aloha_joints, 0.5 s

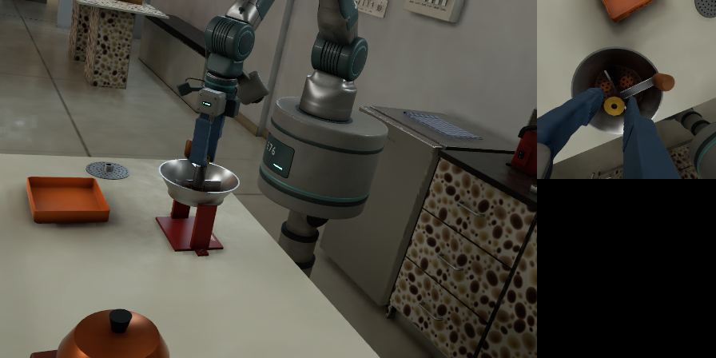R joints -28 36 104 0 39 -106, 516 252 182, 0 0 -100, -72 -69 0, 37. Torso joints 266. Camera 1035 1236 580, -54 -77 -35, -84 49 22
[-0.481, 0.637, 1.811, -0.008, 0.688, -1.851, 0.41, 0.266]

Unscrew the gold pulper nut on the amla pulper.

[-0.510, 0.648, 1.788, 0.001, 0.702, -0.662, 0.41, 0.266]
